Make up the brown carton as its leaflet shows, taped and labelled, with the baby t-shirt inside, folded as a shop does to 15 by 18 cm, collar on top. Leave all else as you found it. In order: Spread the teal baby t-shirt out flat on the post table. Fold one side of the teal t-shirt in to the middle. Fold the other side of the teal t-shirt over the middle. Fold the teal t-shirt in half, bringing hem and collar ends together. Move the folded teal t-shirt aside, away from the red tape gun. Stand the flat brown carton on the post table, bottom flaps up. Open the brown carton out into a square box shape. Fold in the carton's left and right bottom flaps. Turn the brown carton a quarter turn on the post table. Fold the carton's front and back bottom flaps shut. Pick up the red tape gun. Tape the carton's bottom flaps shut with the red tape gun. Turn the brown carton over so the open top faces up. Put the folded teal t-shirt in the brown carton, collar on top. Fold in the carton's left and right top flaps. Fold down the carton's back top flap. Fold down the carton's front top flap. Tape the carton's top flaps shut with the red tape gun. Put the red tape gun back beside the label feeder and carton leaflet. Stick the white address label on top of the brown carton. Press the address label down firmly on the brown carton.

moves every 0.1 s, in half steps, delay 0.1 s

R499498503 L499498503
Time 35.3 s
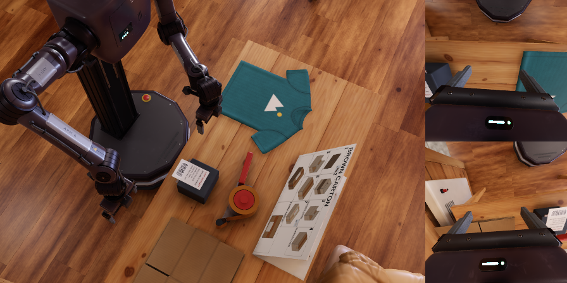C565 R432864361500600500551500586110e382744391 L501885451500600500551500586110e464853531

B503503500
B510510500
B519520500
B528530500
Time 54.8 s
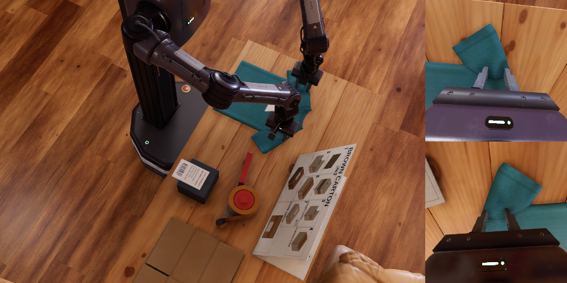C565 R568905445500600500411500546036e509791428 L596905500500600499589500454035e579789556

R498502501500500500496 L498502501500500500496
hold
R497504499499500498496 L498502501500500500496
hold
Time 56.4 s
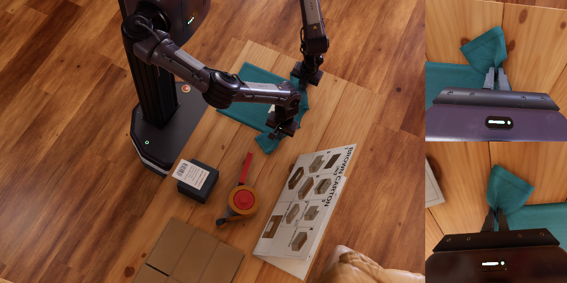C565 R568905445500600500411500545004e509792428 L596905500500600500589500454004e579789556

R496504499
L498502501
hold
hold
L498504501
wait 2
L498502501
hold
L498504501
hold
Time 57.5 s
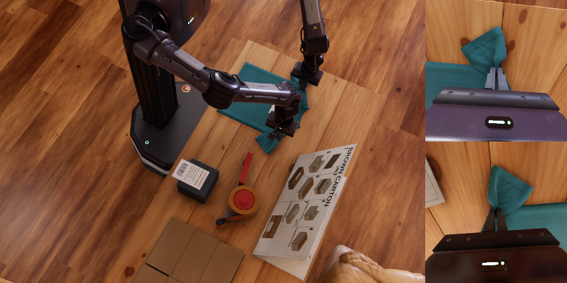C565 R568905445500600500411500546004e509792428 L596905499500600500589500454004e579789556

hold
R496506499
hold
R496504499
hold
hold
L498502501
hold
hold
L498504501
hold
hold
hold
hold
L498502501
hold
L498504501
hold
hold
hold
hold
R496506499
hold
R496504499
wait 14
R496506499
hold
R496504499
hold
hold
hold
hold
hold
hold
hold
R496500499 L498498501
R496496499 L498494501
R496486499 L498484501
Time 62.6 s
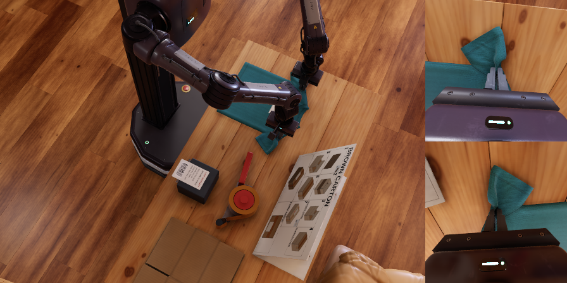C565 R568905445500600500411500545004e509791428 L596905499500600500589500454004e579789556

R496476501 L496474501
R496468501 L496468501499500498500
R498466501 L497466503
R497464499 L499464503
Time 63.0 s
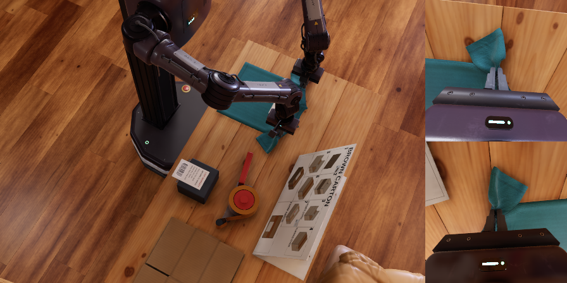C565 R568899445500600500411500546004e508788426 L596899500500600500589499454004e579785559

R497464499 L498464501
R498464501 L498464501
R497466499 L498466501
R497468499 L500468500
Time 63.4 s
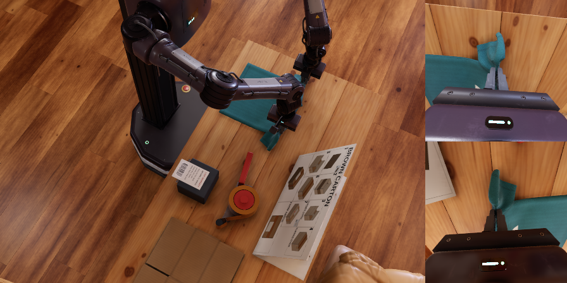C565 R568891445500600500411500546004e507783424 L596891500500600499589499454004e580781561

R500470500499500498500 L500470500
R503470501 L502468499499500498500
R506468500499500496500 L504468501499500496500
R510466499498498494500 L507466502498498494500e499480503
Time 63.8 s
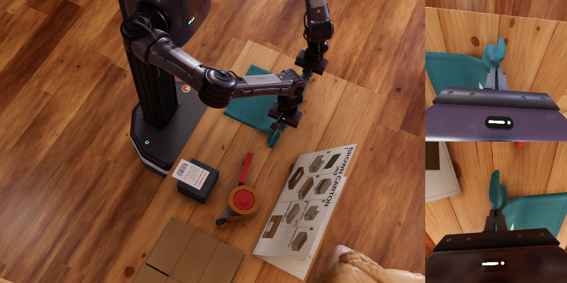C565 R570885445502600499411502545004e506779423 L597884500502600499589498454004e580778563

R510466499498498494500 L509466501498498494500
R515464499495498493500e501478504 L511464500497498492500
R518462498495498493500e502476506 L513464502497498492500
R519462500497498492500e502480506 L515462501497498492500
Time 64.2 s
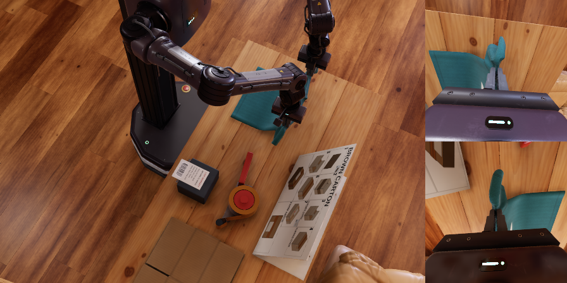C565 R573877444507600497410508544004e506774423 L600877500507600497589493456004e579773566

R521462499497498491500 L517462500497498491500
R524462496496498489500 L519460500496498489500
R525462498494498489500 L519462500496496489500
R525462498494496489500 L521462499496496489500
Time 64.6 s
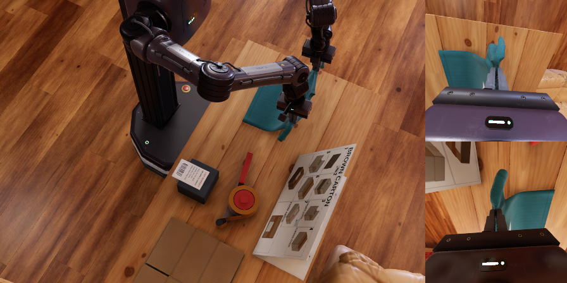C565 R579869444514599494411515542004e505770423 L604869500514599494589484458004e579769570

R525462500496496489500 L522460501494498489500
R527460497496498489500 L523460500494498489500
R529460498495498487500 L522462501496496489500
R529462498494496487500 L523462500495496487500e496482506
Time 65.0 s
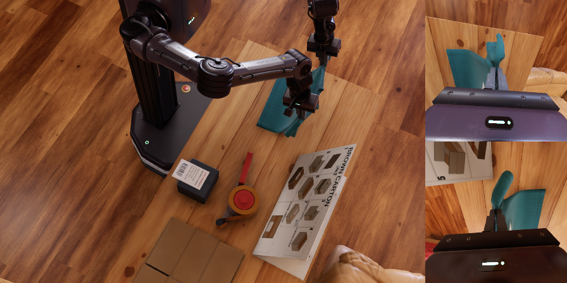C565 R586861444523597491412525540004e505766423 L610860500523597491589476461004e578766574

R528462496494496487500 L523462500495496487500
R528462496495496487500 L523462500495498487500
R528462496495498487500 L523462500495498487500
R528464496495498487500 L522462501494496487500
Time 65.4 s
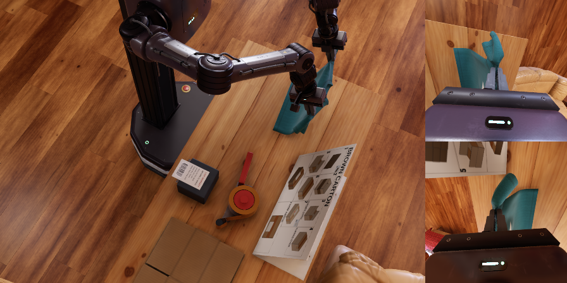C565 R593852443532594488413535536004e504763424 L615852500532594488587466464004e577763577

R529466498496496489500e507486514 L522464501494496487500
R529466498494496489500 L522466501495496487500
R527466497494498487500 L522468501496496489500
R525470498495498487500 L521468499496498489500
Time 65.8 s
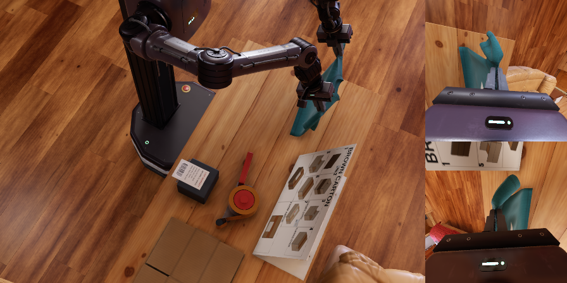C565 R599845443541590485416543532004e505760426 L621845500541590485584457468004e576761579

R524470496496496489500 L521468499496498489500
R522470497497496491500 L516472499496498489500
R521474499497498491500 L515474501496496489500
R519476500495498491500 L515476501497496491500
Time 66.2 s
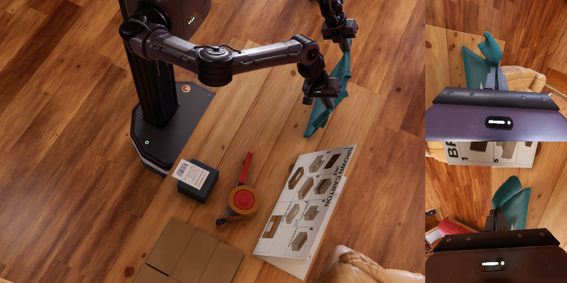C565 R605839442548586484419550529004e505758427 L625839500548586484581449471004e575760581

R516478499495498491500 L515478499497498492500e497492499
R514480497497498492500 L511480500495498493500e497492499
R512484498498498494500 L508482499498498494500
R508486499498500494500 L506484500498500494500
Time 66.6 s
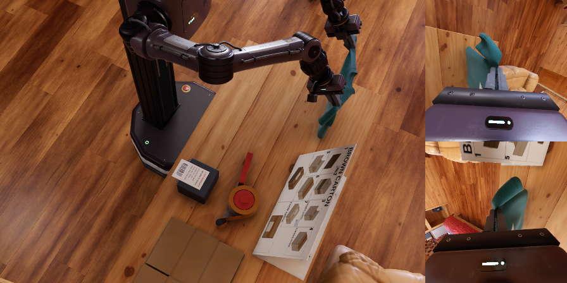C565 R609836442552583482421555527004e505757428 L629835500553583482579445473004e574758582

R506488498498500494500 L506488500498500494500
R504490499 L503492501
L500494500
R497496499499500498500
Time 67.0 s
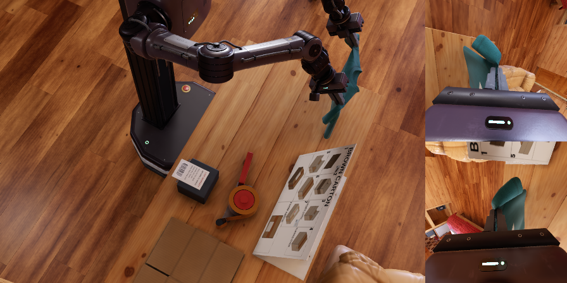C565 R611834442554582482422557526004e505757429 L630833500555582482578442474004e574758583

hold
hold
hold
hold
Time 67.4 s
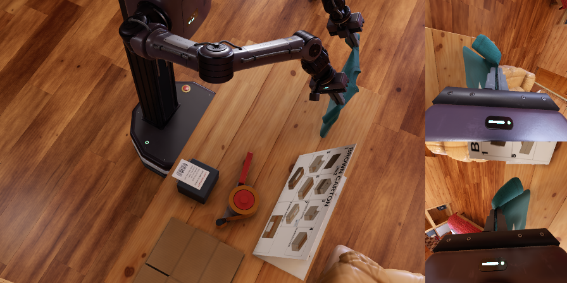C565 R611834442555582482423558526004e505757428 L630833500554582482578443474004e574758583

hold
hold
R497498497 L496500499
hold
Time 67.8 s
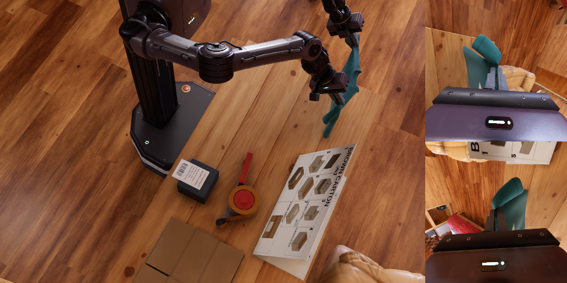C565 R611834442555582482423558526004e505757428 L630834500554582482578443474004e574758583

L496498499
hold
hold
hold
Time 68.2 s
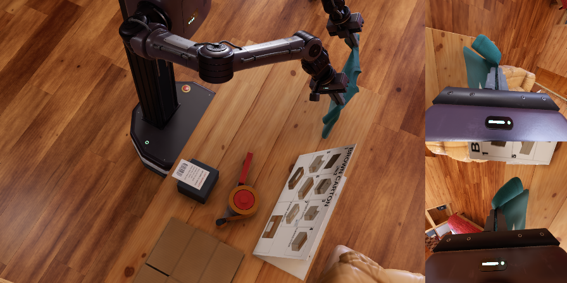C565 R611834442555582482423558526004e505757428 L630834500554582482578443474004e574758583

hold
hold
hold
hold
hold
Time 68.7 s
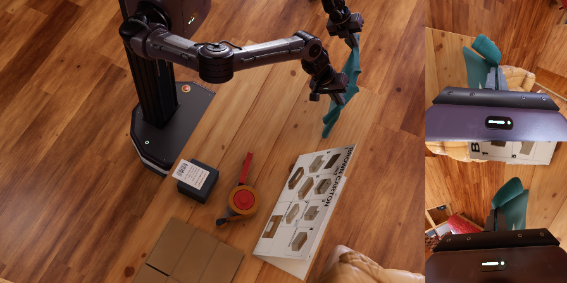C565 R611834442555582482423558526004e505757428 L630834500554582482578443474004e574758583

hold
R494500500 L494500500
R492502501 L492502501
R488506502 L491504503
R485508505 L487508505
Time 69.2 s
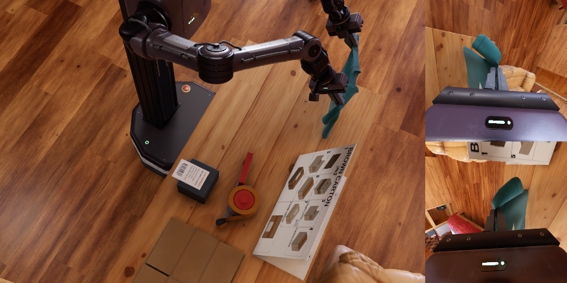C565 R610834442555582481423558526004e505757428 L629834500554582482578443474004e574758583

R481510507 L482510504
R479512505 L480512505
R479514505 L479512505
R479516505501498502500 L479514505500498500500
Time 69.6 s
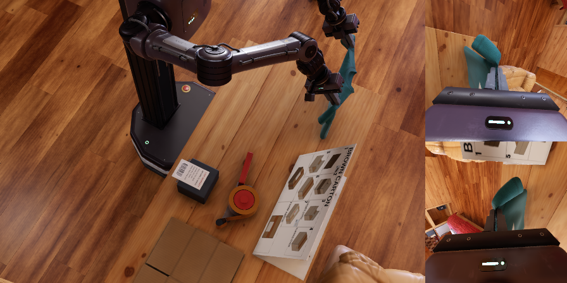C565 R607837443555582481423558526004e503758426 L626837502554582482578443474004e574759585

R477516506 L479516505
R475518507 L477516506
R473520507e496502495 L473518507
R471522508 L471520508
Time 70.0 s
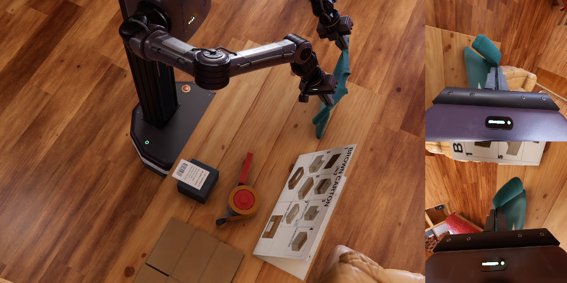C565 R602841445554582482422557526004e502758424 L622841503555582482578443475004e574761586

R467522509 L467524509
R463528511 L465526510
R462530511 L463530511e502506499
R462532511 L462532511
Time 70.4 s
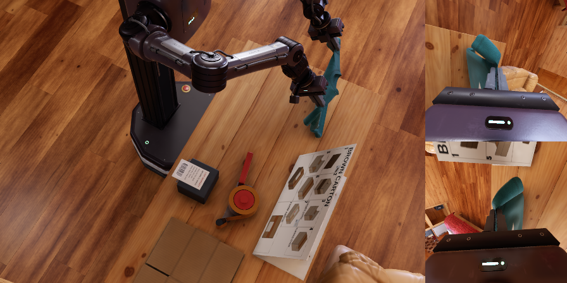C565 R596847447554582482422557525004e500760421 L615847505555582482578443475004e574763587

R460532512 L458532513
R456534513 L456534513
R456536513 L456534513
R456536513e497512492 L456536513
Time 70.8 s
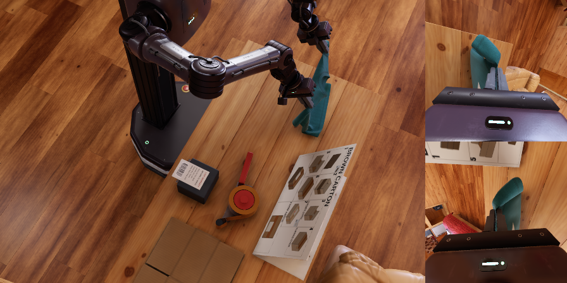C565 R587855450554582482422557525004e499763418 L607855508555582482578443475004e575766588

R456536513e498512494 L456536513
R456536513e497516492 L454536514
R456536513e500518494 L456536513e506530498
R456534513e501516496 L458536513e506536500
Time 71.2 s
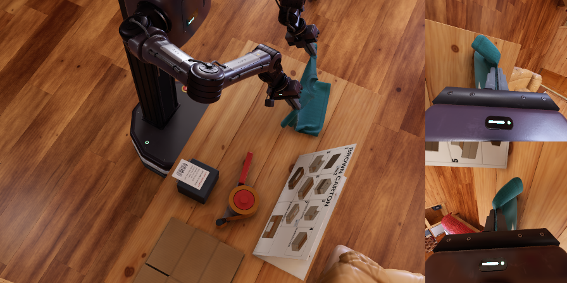C565 R578863453554582482422557525004e498766417 L597863511555582482578443475004e576770587

R458534513e501518496 L458536514
R458534513e501520496 L458532513
R460534512e501522496 L458532513
R460534512e504520499 L460534512499500498500
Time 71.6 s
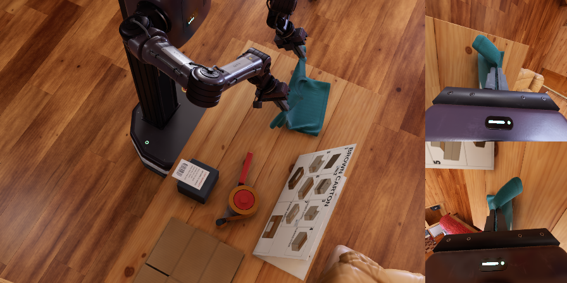C565 R569871456554582482422557525004e498770416 L589871514555582482578443475004e577776586

R458534513499500498500e504520499 L460534512e503540497
R458534514e504522499 L458536514499500498500e500546500
R457538515499500498500e502536495 L458536514499500498500
R458536514499500496500e492548488 L458536513499500496500
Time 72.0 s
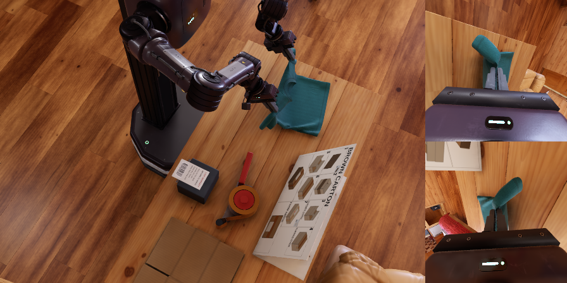C565 R560879459555581482423558525004e499775415 L580879517556581482577441475004e578784584

R457536511499500496500e490546489 L457536511
R459534510499500496500 L458534513499500496500
R460534512499500496500e494536496 L460532512
R462532513499500496500e488542489 L460532514499500496500
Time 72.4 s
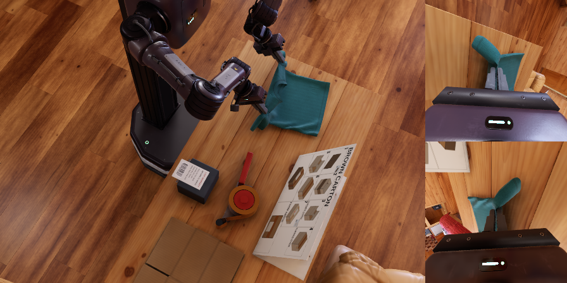C565 R552887461557580481424560525004e497784414 L571887519558579481576439475004e578790580

R464530513498500494500 L464530513500500494500
R468526511 L467526509
R472522510499500496500 L471522508499500496500
R474518509498500494500 L475518509498500494500
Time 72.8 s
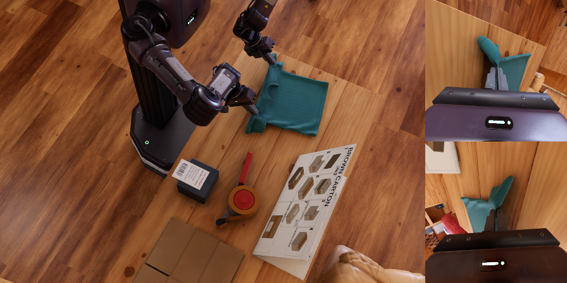C565 R545893464559578480426563524004e497790414 L564894522560578481574437476004e577799577

R475516509498500494500 L477516508498500494500
R479514507498500494500 L477514506498500494500
R481512507500500494500 L479512505498500494500
R480510505499500492500 L480510505497500492500
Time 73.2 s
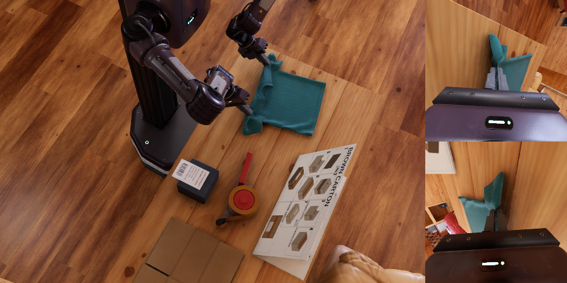C565 R540897465563575479429566523004e500791417 L559897523563575479571434477004e576804575

R483508506497500492500 L483508506497500492500
R487508505498500494500 L485508505498500494500
R491506503499500496500 L491506503498500494500
R492502501499500496500 L492502503
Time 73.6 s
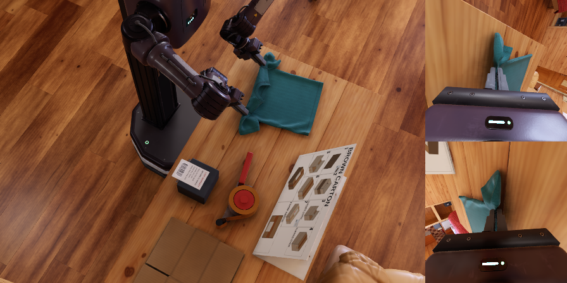C565 R537899466566572479432569523004e503792420 L557899524566572478568430478004e575808573

hold
hold
R498500501 L497500499
hold
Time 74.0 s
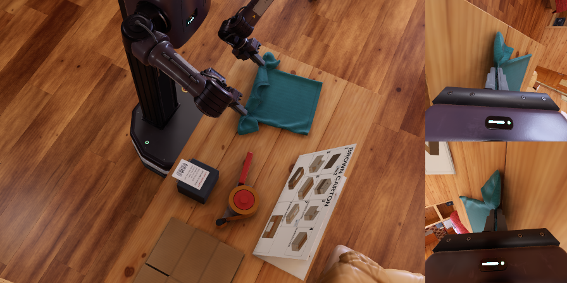C565 R536900467567571478433571523004e504792421 L556900524567571478567429478004e575809573

hold
L498498501
hold
R501498502 L501498502
hold
R498500501
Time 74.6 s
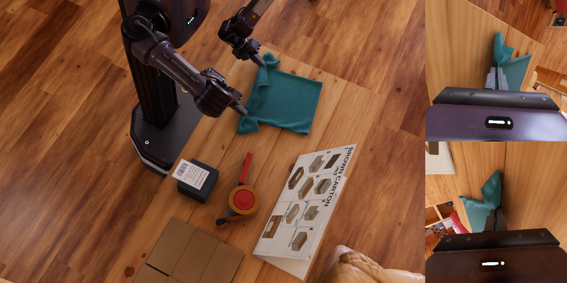C565 R536900467567571478433571523004e504792421 L556900525567571478567429478004e575809572

hold
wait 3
R498498501500500500504 L498498501499500498504
hold
R497498499500500500508 L496498499500500500508
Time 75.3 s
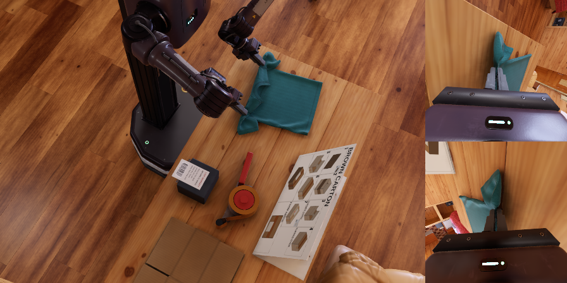C565 R536900467567571478433570523004e504792421 L556900525568570478567429478004e575809572

R496498499
R496496501499500498506 L496496501500500500511
R496496501 L496494501
R496496501498500501506 L494494502500500500506
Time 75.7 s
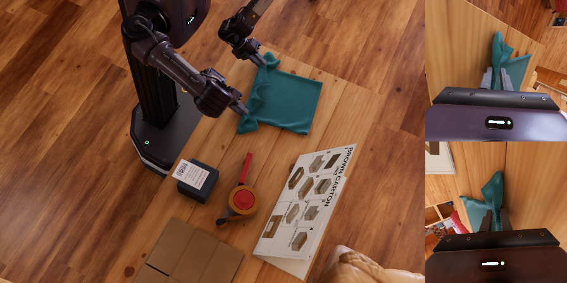C565 R536899467567571478433571522018e504792421 L556899525567571478567429478017e575809573

R496494501 L494494502
R496494501500500500506 L494494502500500500506
R496494501 L494494502
R492494503500500500503 L492494503500502500503
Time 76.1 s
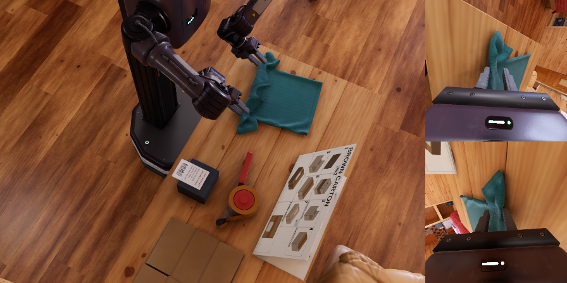C565 R535898467567571478433571522030e503793420 L555898525567571478567429478029e574809575

R489492504501500502500 L489492504501502502500
R485490505502500506500 L482490504502500506500
R480488505503500509500 L479488505503498508500
R477486508504500511505 L477486506504500511505
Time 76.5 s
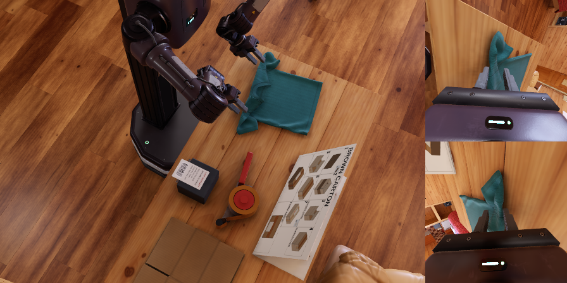C565 R533896468564574479430567523033e498794416 L552896526564573479570432477032e573810580

R478484510504500511500 L477484508505500513500
R480482509505500513500 L479482505505500513500
R483482506505500513500 L482482504505500513500
R489480504505500513500 L488480502505500513500
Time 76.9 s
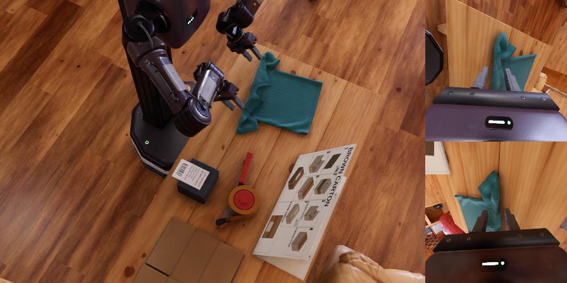C565 R528893470556581481423559525038e485802408 L548893527556581482576441475037e569811592

R496478501505500513500 L494478500505500513500
R499478498505500513503 L497478499503500514503
R500480500503500509500 L494480494500502513500
R500486500501500508500e496522508 L495482491501502508500
